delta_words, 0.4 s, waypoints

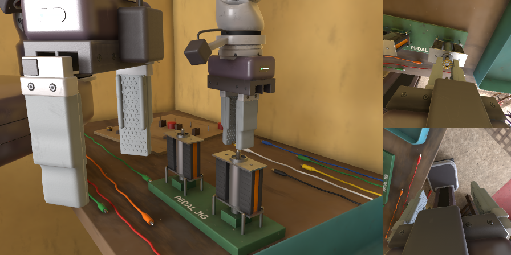R -69 93 255, 0 100 0, -29 0 -96, 94. L 70 147 494, 0 100 0, 56 0 -83, 20. Base. Camera 304, 0 25 97, 100 1 0

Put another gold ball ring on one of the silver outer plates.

R right 0 L down 10 tipaway 0 close 20 B500500500
